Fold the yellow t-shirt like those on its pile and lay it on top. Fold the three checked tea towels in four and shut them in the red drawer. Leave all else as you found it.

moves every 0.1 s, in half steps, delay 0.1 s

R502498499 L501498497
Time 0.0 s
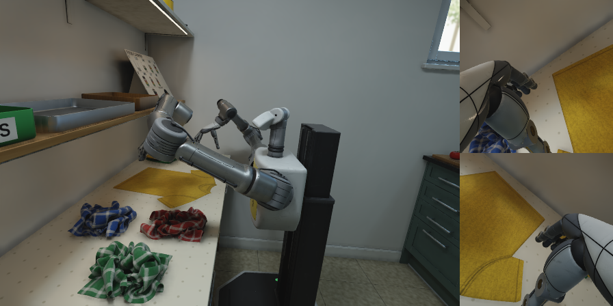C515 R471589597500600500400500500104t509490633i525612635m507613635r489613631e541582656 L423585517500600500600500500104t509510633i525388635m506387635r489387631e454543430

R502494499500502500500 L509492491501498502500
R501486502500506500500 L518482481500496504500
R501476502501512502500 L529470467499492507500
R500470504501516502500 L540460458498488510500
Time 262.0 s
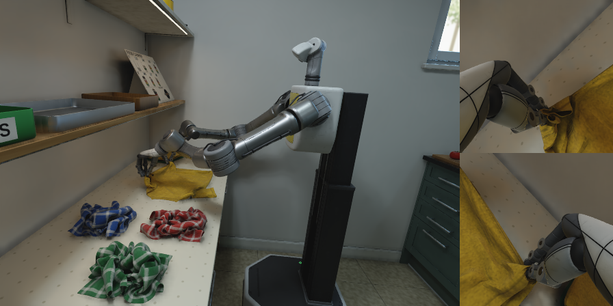C515 R415617605496600499403496474000t517542635i526554636m505551636r489552631e523576645 L406609532482598501595518474000t517458635i526445636m508445636r489448632e496562456

R526492499500504500500t505540479 L541492499499500494500t506458477
R528496498499504498500t505540479 L542498501501500493500t506458477
R528500498499506498500t505540479e513506509 L544504500500500491500t506458478e506498489
R528502498500506500500t505540479 L544508500499500492500t506458478e504498489
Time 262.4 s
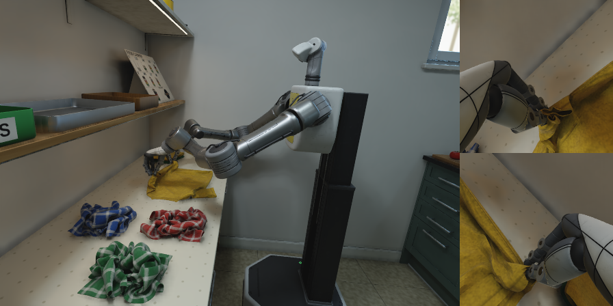C515 R420615605496600499403496477000t517542635i526554636m505551636r489552631e527579648 L415608532486599501596514474000t517458635i526445636m508445636r489448632e498562452

R529504500500506500500t505540479 L542510501499500494500t506458478
R529504500500506500500t505540479 L542512501499500494500t506458478
R526506499500506500500t505540479 L539516500499500494500t506458477
R526508499500506500500t505540479 L535520499499500494500t506458477
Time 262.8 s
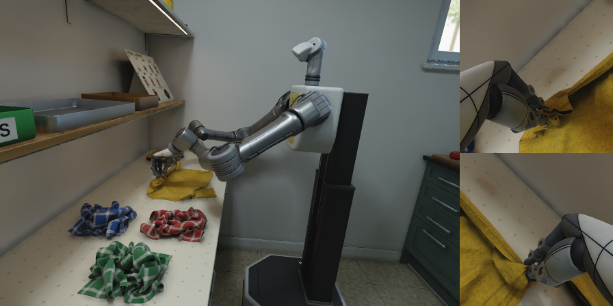C515 R426616605496600499402496482000t517542635i526554636m505551636r489552631e531581650 L424610532491600501596509474000t517458635i526445636m508445636r489448632e500564449

R524512500500508500500t505540479 L533522500500500496500t506458478
R522514499500508500500t505540479 L533526500500500496500t506458478
R519514498t505540479 L529528502500500496500t506458478
R517514499502504499500t505540479 L522524501t506458478
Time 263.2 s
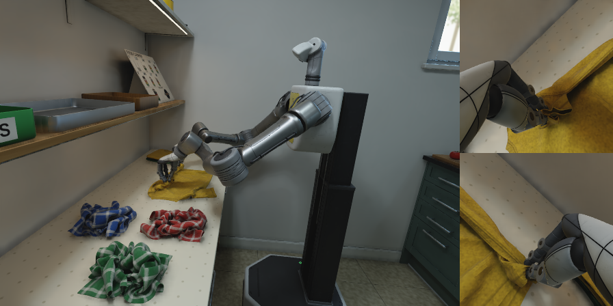C515 R431619605496600499401496487000t517542635i526554636m505551636r489552631e535585650 L431615532495600501596505474000t517458635i526445636m508445636r489448632e503567447

R513510499499504498500t505540479 L516518501499500498500t506458478
R508506499t505540479 L512512501t506458478
R504502500500502500500t505540479 Lt506458478
Rt505540479 Lt506458478
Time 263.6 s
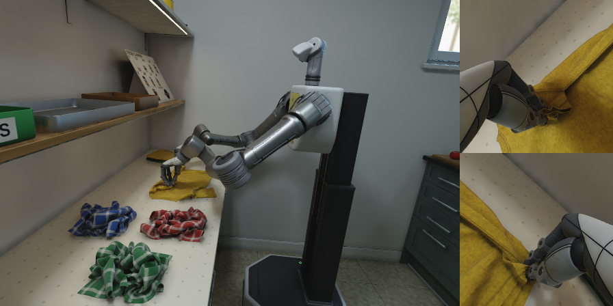C515 R433622605497600499401497490000t517542635i526554636m505551636r489552631e537586649 L435620533496600501597504474000t517458635i526445636m508445636r489448632e505570448

Rt505540479 L502498499t506458478
Rt505540479 Lt506458478
Rt505540479 Lt506458478
Rt505540479 Lt506458478
Rt505539479i492477488m500489493 Lt506459478i493524488
R502502499t503527487i495487494m501497496r500506501 L502502499t503472487i496513494m498504496r500494500
R502504499t500504497i498505500m501511499r500515501 L502506499t500496496i499494500m498492499r500489500
Rt498489500i500516500m501517500r500518500 Lt498512499i499491498m499484500r500478502
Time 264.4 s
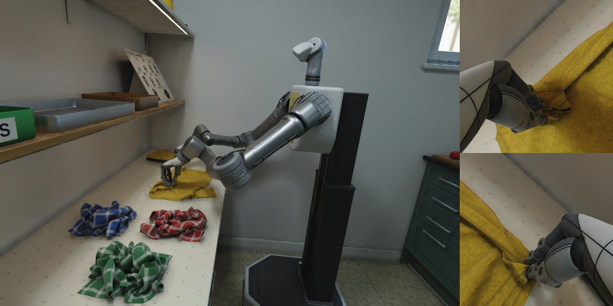C515 R433622605497600499401497490000t517542635i526555636m506552636r489553631e538587649 L435621533496600501597504474000t517457635i526444636m508445635r489447632e505570448

Rt497485501i500515499m500515500 Lt497516500i499486499m499484501r500485500
Rt497485501i500514498m500512500r500507500 Lt497517501i499485499
Rt499494500i500505499m500505500r500503500 Lt499506500i500492500m500497500
Rt500499500 Li500499500
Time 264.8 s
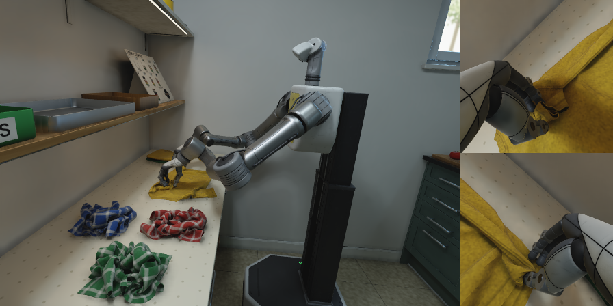C515 R433623605497600499401497490024t515530634i525572635m507570635r489571631e538587649 L435621533496600501597504474026t515471634i525429635m506428635r489428632e505571448

Ri500498501 Lt500498500
hold
hold
hold
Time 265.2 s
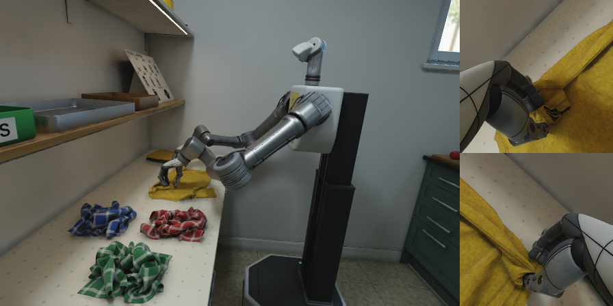C515 R433623605497600499401497490026t515529634i525572635m507572635r489572631e538587649 L435621533496600501597504474027t515471634i525428635m507428635r489428632e505571448

hold
R502478499t500497500i500504500m500503500r500504500 L502478499t499504500i500496500m500496500r500495500
R502458499t499494500i500507500m500506500r500507500 L502458499502500499500t499507500i500492500m500493500r500492500e487476495
R502446499501498502500t499492500i500508500m500508500r500508500 L502446499t499508500i500492500m500492500r500492500e481468493
R504446500 L504446498
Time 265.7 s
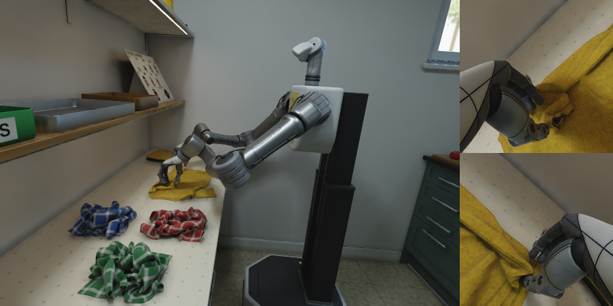C515 R433618605497600499401496490032t515527634i525575635m507575635r489576631e537586650 L435617533497600501597504474034t515474634i525424635m507424635r489424632e504568447

R515460500500496500500i500503500r500503500 L517460499501500502500
R532476498501496502500 L536476497500498504500
R557486496501496502500 L563486493500496504500
R577488496499494503500 L584490492502496505500
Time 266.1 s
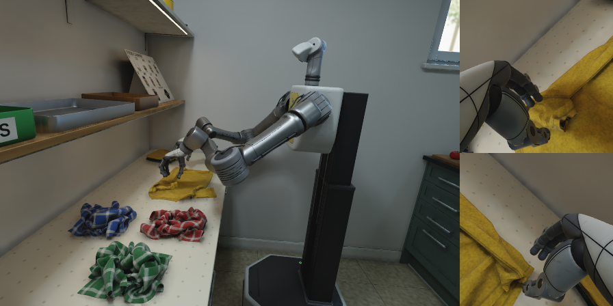C515 R436610605495600500401495488043t514521634i525581636m507581635r489581631e537584653 L439609532495600502597505475043t514479634i525420635m507419635r489419632e504566444

R588494495499494503500 L598494493502496505500e533526476
R590496494499494503500 L600496494500496504500e531524481
R583500493498494501500 L594500494e529524487
R574504495500494500500 L584504497500500500500e528524489
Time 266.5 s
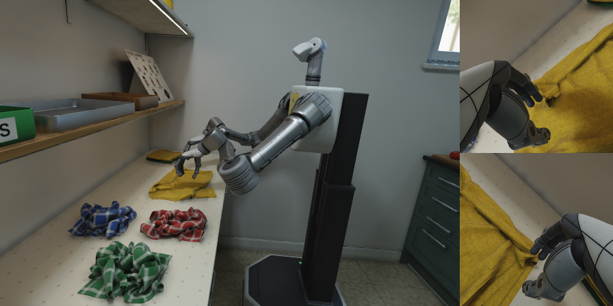C515 R454608604492600499402492484043t514521634i525581636m507581635r489581631e550588659 L458607531490599503597510478044t514479634i525419635m507419635r489419632e511571439

R571508496500496500500 L580512497e529524491
R568510495498496501500 L578514497499502498500e529524491
R562512496 L572516498499504498500e528524494
R553512496501498502500 L561516499e524522496
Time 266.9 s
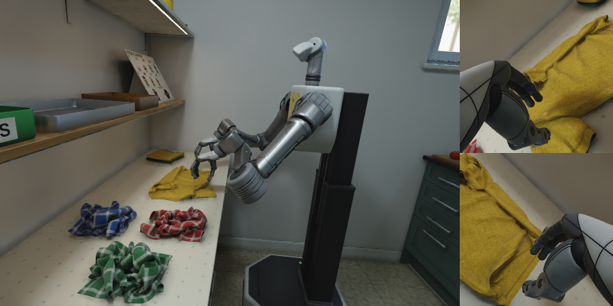C515 R469610603491600498402491481043t514521634i525581636m507581635r489581631e563590663 L475609530490599503597511478044t514479634i525419635m507419635r489419632e518577436

R538510496501498502500 L546514499e519516498
R525508497 L532512498499502498500
R514504498 L517506499
hold
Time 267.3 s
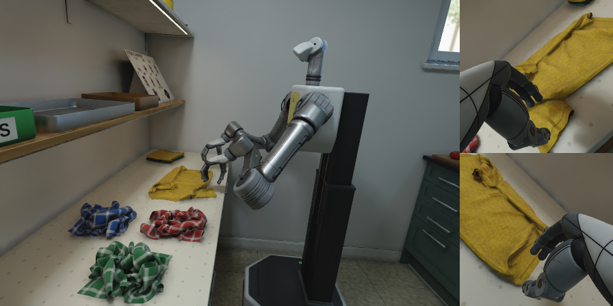C515 R478612603490599498403489480043t514521634i525581636m507581635r489581631e572592663 L486612530490599503597510476044t514479634i525419635m507419635r489419632e523580435

hold
hold
R502506499t500503500i500498500m500498500r500498500 L502504499500498500500t500498500i500501500m500502500r500502500
R504512498501502497500t500504500m500499500r500497500 L504512498499498498500t500497500m500501500r500503500
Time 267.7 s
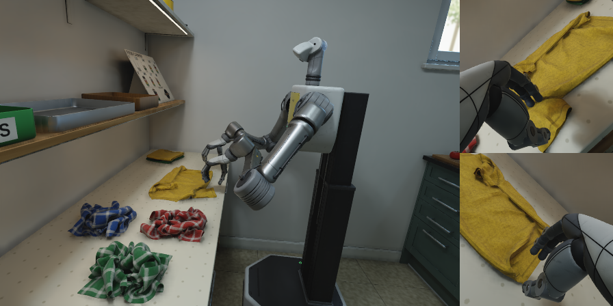C515 R478612603490599498403490480043t514521634i525581636m507581635r489581631e572592663 L486612530491600503596510476044t514479634i525419635m507419635r489419632e523581435

R505520498500504496500t501509498i500496499m500498499 L506522499498496496500t501490499i499505500m500502500
R505524498499506494500t500501500i500499500m499500500 L506526499498494495500t500499500i500502500m500502500
R505526498501506493500t500498500i500499500m500498500 L504526498498494495500t500495499i500502500
R503524497502506495500 L504524498498494496500t499503500i500499500
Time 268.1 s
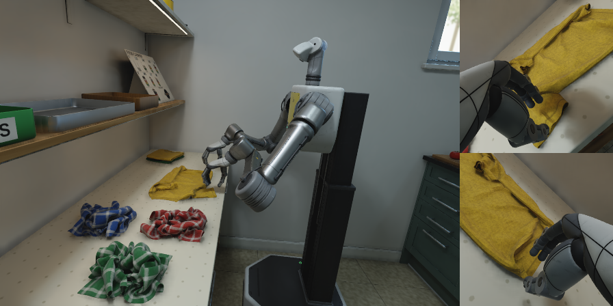C515 R479617602493600498402493482034t515527634i525577635m506579635r489579631e573593662 L487617530493600502597507479034t515473634i525423635m507421635r489422632e524583437

R503518497501506497500 L504518500499496498500
R504512498501504497500 L504512498499496498500
L504506498
hold
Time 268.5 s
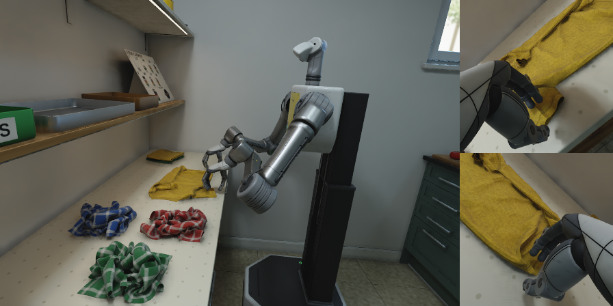C515 R479621602496600499401496486037t514524634i525577635m507577635r489578631e573595659 L487621530496600500598504482037t514475634i525422635m507422635r489422632e526585438

R502500499
hold
hold
hold
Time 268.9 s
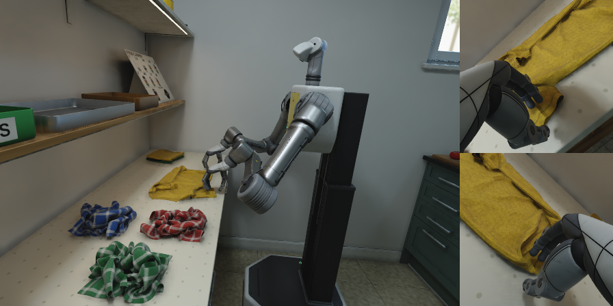C515 R479622602496600499401496486037t514524634i525577635m507577635r489578631e573595659 L488621530496600500598504482037t514476634i525422635m507422635r489422632e526585438

R502502499 L502502499
R502510499 L502510499
R502514499 L500516500
R500514500 L500516500
R499512498 L502512499
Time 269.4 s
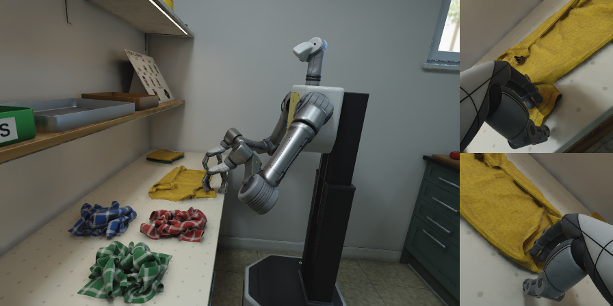C515 R480624602497600499401497486037t514524634i525577635m507577635r489578631e574596659 L487623530496600500598504482037t514476634i525422635m507422635r489422632e527586438

R502508499 L502506499
R502504499 L502504499
L502504499
hold
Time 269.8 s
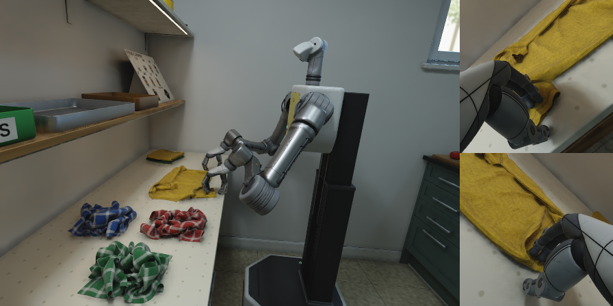C515 R479625602497600499401496486037t514524634i525577635m507577635r489578631e574596658 L487625530496600500598504482037t514476634i525422635m507422635r489422632e528586438

R502504499 Lt500501501
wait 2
Rt500502500i500497500m500497500r500497500 L502504499500500500500t500498500i500503500m500503500r500504500
Rt501506500i500494500m500494500r500493500 Lt501495500i500506500m500507500r500508500
Rt501509500i500491500m500491500r500490500 Lt501492500i500509500m500510500r500510500
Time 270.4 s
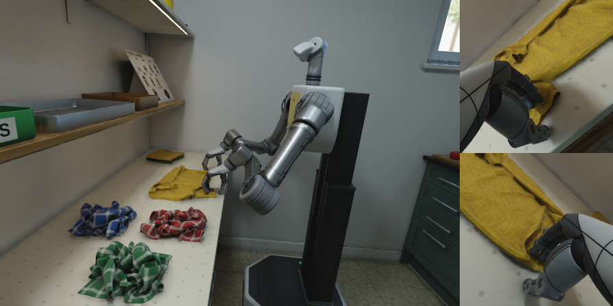C515 R479625602497600500401497486036t514524634i525577635m507577635r489578631e574596658 L487625530496600500598504482036t514475634i525423635m507423635r489423632e528586438

R502502499t502511500i500489500m500490500r500489500 Lt502488500i500510500m500511500r500511500
Rt502512500i500490500m500490500r500495500 L500502500t502487500i500511500m500505500r500506500
Rt502512500i500495500m500495500r500495500 Lt502490499i500505500m500505500r500505500
Rt501507500i500497500m500497500r500496500 Lt501493499i500504500m500504500
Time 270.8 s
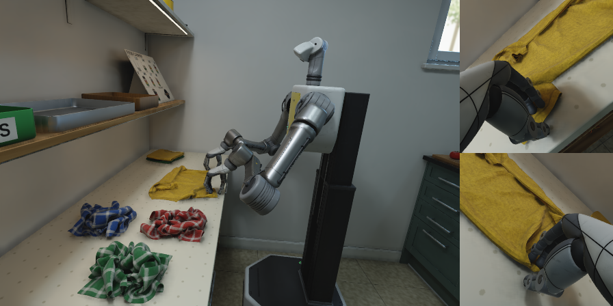C515 R480625602497600500401497486019t515530635i525565636m507565635r489566631e574596659 L488625530497600500598503482019t515469635i525434635m507434635r489435632e528586438

Rt502509499 Lt501492498i500503499m500502499r500503500
Rt501511497i500496499m500498499r500495500 Lt502482494i499509497m500504498r500504500
R499504498t502516496i499493498m500496499r500493500 Lt503474490i498514495m499506497r500504500
R499502498t502509498i500501500m500500501r500501500 L502502499t502481492i498511496
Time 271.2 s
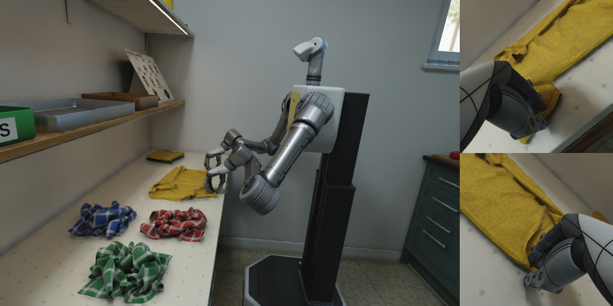C515 R480625602497600499401497486013t515532636i525561635m507562635r489562631e574596659 L487625530496600500598504482003t517458633i525440634m507438634r489439632e528586438

Rt500501500i500502501m500501501r500502500 L502504499t501486494i498509496m500503499
R502500499t500502499i500499500m500501500r500499500 Lt500488496i499508497r500502500
R502502499t500505498i500496499m500499499r500495500 Lt500491497i499507498m500500501
R500504500t500503499i500497499m500499500 Lt500493498i499506499m500499501
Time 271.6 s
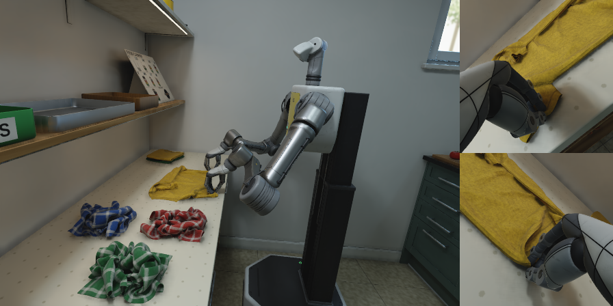C515 R479625602496600499401496486003t517541634i525560635m507561635r489560632e574596658 L487626530496600501598504482000t518454632i524440634m506442633r489442632e528586438

R502506499t500501500i500499499 Lt500495499i499505499
Ri500499500 L502504499t500497499i500504499r500501500
Rt499500500m500501500 Lt500499500i500503499m500499501
R502506499i500499500 Lt499500500i500502500
Rt499499500 L502502499t499501501i500501500m500499501r500501499
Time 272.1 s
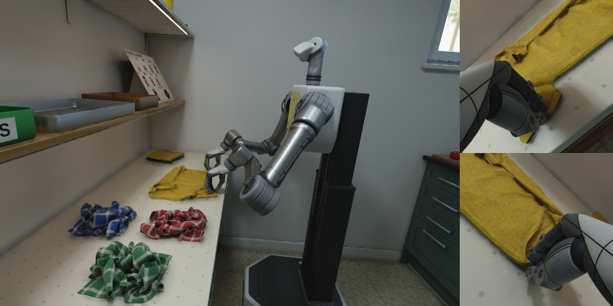C515 R479626602496600499401496486001t517542633i525558635m507560635r489556631e574596658 L487625530496600501598504482000t518456633i525441635m506441634r489444632e528586438

Rt499498501i500501501
L502504499r500501500
R504504500t499499501 Lr500501500
Ri500501500r500499500
Lt500501500
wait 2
Rt500507498i499495499m500497500 Lt501492498i499505499m500502500
Rt502519492i498488495m500493498 Lt502480492i498512496m500505498
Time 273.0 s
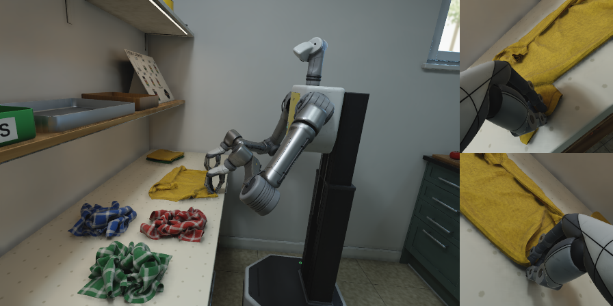C515 R479625602496600499401496486001t517542634i525559635m507561635r489555631e574596658 L487625530496600501598504482000t517457634i525442635m506441635r489446631e528586438

Rt504532484i497481491m499490495 Lt504468484i496519491m500509496
Rt504535482i496479490m499489495r500499500 Lt504465481i496521489m499510495r500501500
Rt504534482 Lt504467482i494520490
Rt504531483i491483492r500498500 Lt504469482i493516492r500501500
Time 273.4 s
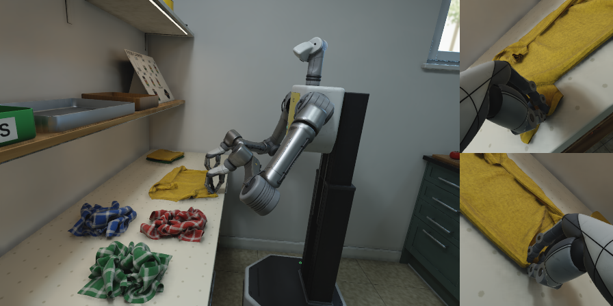C515 R479626602496600499401496486000t518547632i530556634m506555633r489555631e575596658 L487626530496600501598504482000t518451632i528446634m506443634r489446631e528586438

Rt504531483i493480491m500495498 Lt503473484i495518491r500501500
Rt504531483r500498500 Lt503473484
Rt504531483i492479491m500495498 Lt503474484
Rt504531483i493477490 Lt503474484
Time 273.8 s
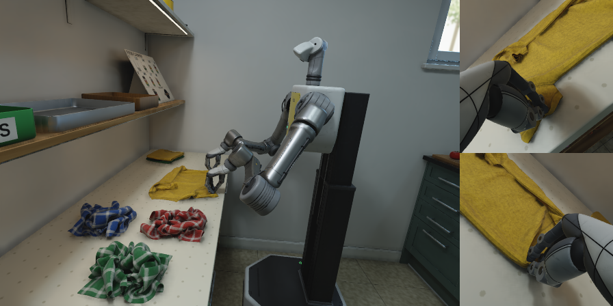C515 R480625602496600499401496486000t518549632i527558635m506552632r489553631e575596658 L487625530496600501598504482000t519447631i527444635m505445633r489447631e528586438

Rt504532482 Lt503474484
R500506500t504532482m499494497 Lt503474485
Rt504533482 Lt503474485
R501502502t504533482i493477489 L501496502500502500500t503474485
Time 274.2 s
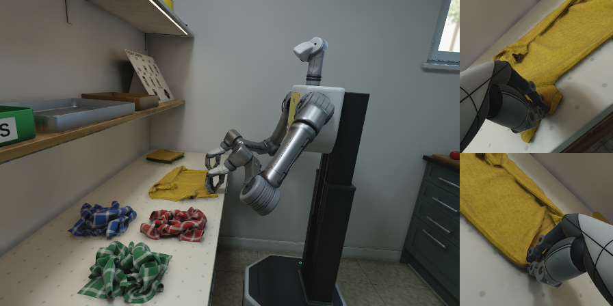C515 R479625602496600499401496486000t518548633i527557636m506551632r489552631e574596658 L487625530496600501598504482000t519447631i527444635m505445633r489447631e528586438

R501496502t504533482 L501486502501502502500t503474484
R499490503t504533481 L498474501502502504500t503474485r500501500
R501484502t504532481i493475488 L496466500500504504500t503475485
R501480502t504532482 L493462499500504504500t502475485
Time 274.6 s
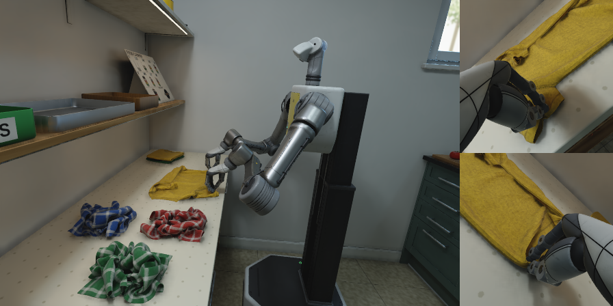C515 R479625602496600499401496486000t518549633i526559637m505549631r489552631e574596659 L487623530495600501598505481000t520446630i528443635m505449631r489447631e527586437

R499480503t504532482 L490462498502504505500t502475485i492521490
R498482501t504532482 L488464499501504506500t502475485
R498484501t504532482 L484466499501504506500t502475485e480480494
R495486502t504532482 L479466498503502507500t502476485e479478492
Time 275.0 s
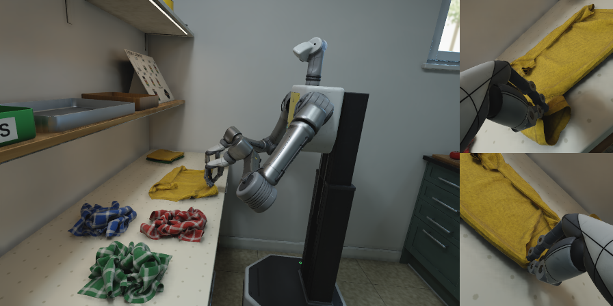C515 R479621603496600499401496486000t519550632i527559637m505548631r489552631e572595659 L484615530491600502597509478000t520445630i528443636m505452630r489448631e525583437

R492486501t504532482 L474468496503502507500t502476485e483480492
R494488501t504532482 L472472497501502506500t502476485
R494492501t504532482 L475478498501502506500t502476485
R496494500t504531482 L481484498t502476485
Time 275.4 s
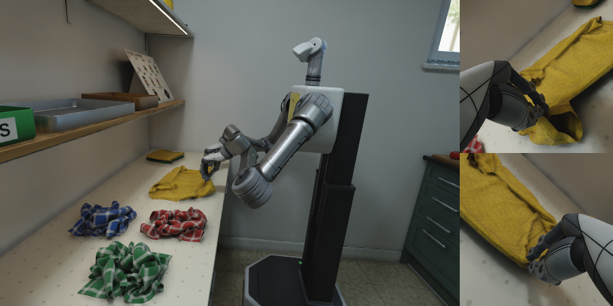C515 R477618603496600499401496486000t519550633i528559637m505548631r489552631e570594660 L479608529486599503596514476000t520445630i528443636m505452630r489448631e521579435

R497496499t504531482 L486488498502502504500t502476485
Rt504532482 L492494497t502476485
R500498500t504532482 Lt502476485
Rt504531482 L502498499t502476485
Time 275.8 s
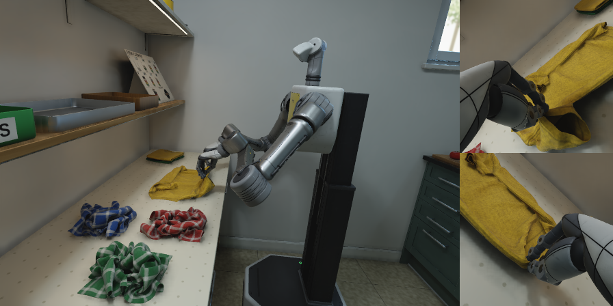C515 R476618603497600499401496486000t519550633i528559637m505548631r489552631e569594660 L475606529484599504595517475000t520445630i528443636m505452630r489448631e520577434

Rt504531482 Lt502476485
Rt504531482 Lt502476485
Rt504532482 Lt502476485
Rt504532482 L499498498t502476485
R497496499t504531482 L490494498t502476485
R493494499t504531482 L481490498t502476485
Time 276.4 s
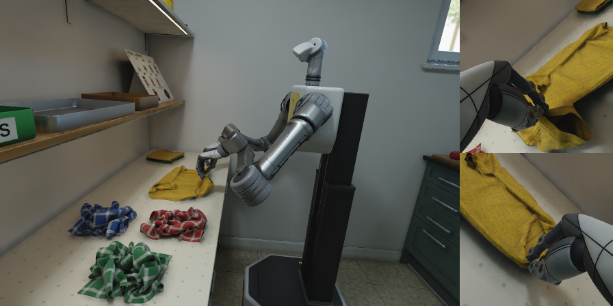C515 R476618603496600499401496486000t519550633i528559637m505548631r489552631e569594660 L474606529484599504595517475000t520445630i528443636m505452630r489448631e520577434

R489492501t504532482 L472488497t502476485
R486492502t504532482 L466488498t502476485
R483492501500502500500t504531482 L464488499t502476485e481480502
R483492501t504531482 L462490498t502476485e481480502
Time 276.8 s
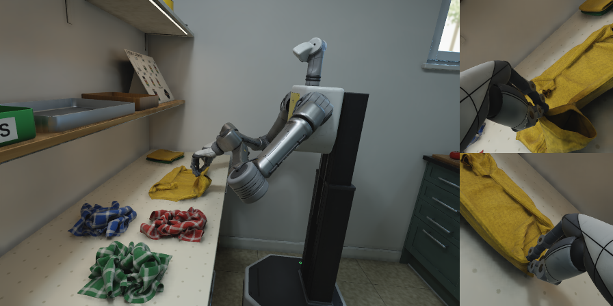C515 R473616603497600499401497486000t519550633i528560637m505548631r489552631e566593660 L468604529484599504595517475000t520445630i528443636m505452630r489448631e517574434

R483494501t504532482 L462492498501498502500t502476485e484484503
R483496501t504532482 L462496498500498500500t502476485
R483498501t504531482 L460500499499500498500t502476485
R483500501t504531482i492473488 L458502499498500496500t502476485
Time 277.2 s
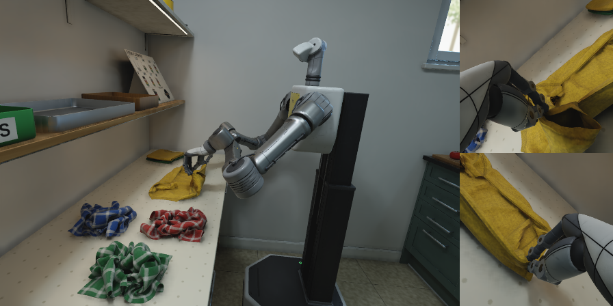C515 R469616604497600500401497487000t519550633i528560637m505548631r489552631e562593659 L459603528484599504596516476000t520445630i528443636m505452630r489448631e514571435

R481500502t504531482 L458506499498500496500t502476485
R481500502t504532481 L461510500500500496500t502476485
R483502501t504532481 L462514500500500496500t502476485
R485504500t504532481m500497499 L462514500498500496500t502476485
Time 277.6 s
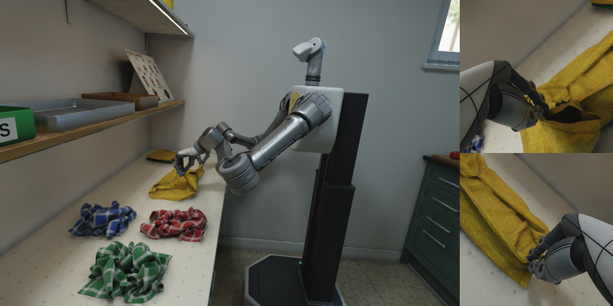C515 R464616604497600500401497487000t519550633i527560637m505548631r489552631e559592658 L449605528488599503596512476000t520445630i528443636m505452630r489448631e510568437

R486506502t504532481 L465516501498500495500t502476485
R487506501t504532481 L469520499499500494500t502476485e486490513
R487506501t504532481m501497498 L470522501500500496500t502476485
R490508502t504532481 L472524502498500496500t502476485m500501500
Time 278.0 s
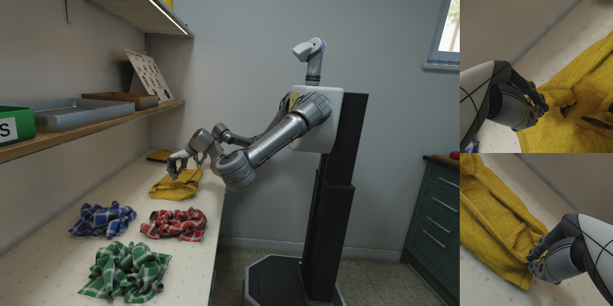C515 R461618605497600499401497487000t519550633i527560637m505547631r489552631e557592657 L442610528493600502597507476000t520445630i528443636m505452630r489448631e507567440

R496506500t504532481i492472487 L485518500t502476485
Rt504533481 L497504499500500500500t502476485r500497500
Rt504533481 L504498498t502475485
Rt504533481 Lt502475485r500497500
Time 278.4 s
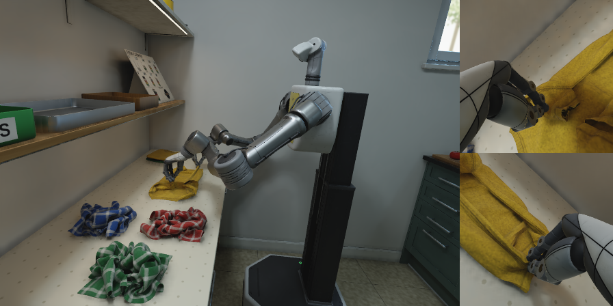C515 R459619605497600499401497487000t519550633i528560637m507547631r489552631e557592657 L439613529495600501597506475000t520445630i528443636m505453630r489447631e506567442

Rt504533481 Lt504484490i494517493m501498501
Rt504533481 L503498501t503488492i495514494m500497502r500499500
R500500500t504532481 L508498503t500501498i496505498m501490504r500493501
Rt504532481 L515496504t496523503i497487502m501484504r500484501
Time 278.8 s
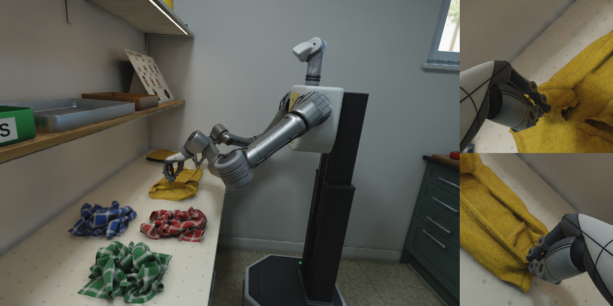C515 R459619605497600499401497487000t519550633i528560637m507547631r489552631e557592657 L439613529494600501597506475000t520444629i530445635m506451631r489444631e506567442

R500502500t504532481 L522496505t494534503i498476502m501472504r500480501
R500502500t504533481 L527494507499500498500t495532503i500477502r500487499
R500504500t504533481 L529494511t497517501i500486500m500486501r500490499
R500504500t504533481 L532494512i499495499m500495500
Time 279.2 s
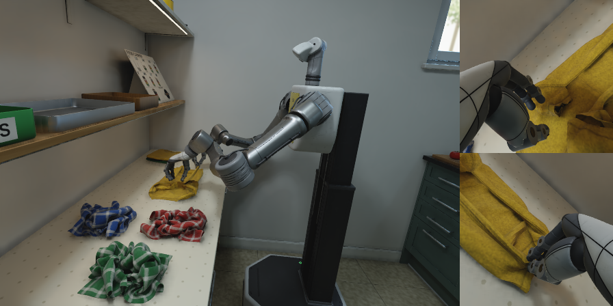C515 R459620605497600500401497487000t519550633i528560637m507547631r489552631e557592657 L444612530495600501597505476039t514477633i528421637m507423635r489425631e507568442

R498504501t504532481 L533496514i498499499r500496500
R498504501t504532481 L532494512501500497500t500499501
Rt504532481 L529494511
R500502500t504533481 L526496508i499501500
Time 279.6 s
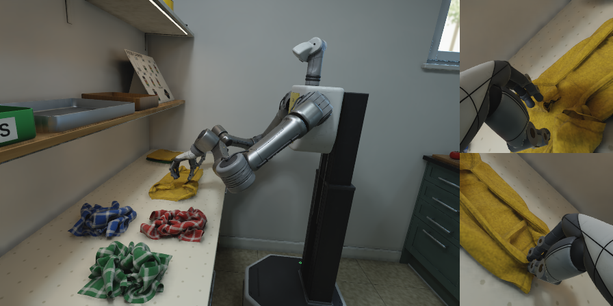C515 R458621605497600500401497487000t519550633i528560637m507547631r489552631e557592656 L450611533496600501597504476044t514480633i526419636m507420635r489420631e508570443

R500502500t504533481 L520498506
Rt504533481 L512498503t500499500i499501499
Rt504532481 L507498501
Rt504532481
